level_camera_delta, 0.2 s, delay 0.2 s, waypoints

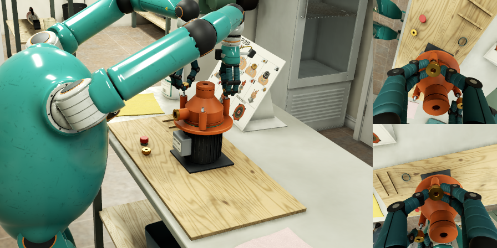R 150 569 1517, 0 100 -1, 29 -1 -96, 18, tips 0 -17 144, 12 18 146, -12 17 145. L 16 562 1530, 0 100 0, 67 0 74, 18, tips 0 17 143, 12 -19 145, -12 -18 145. Base. Camera 813, 2 42 91, 100 -4 0

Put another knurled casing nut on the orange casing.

R501505500500500500486t500527485i500474489m500477490 L499512501500500500486t500474487i500524489m500523490 B500500500
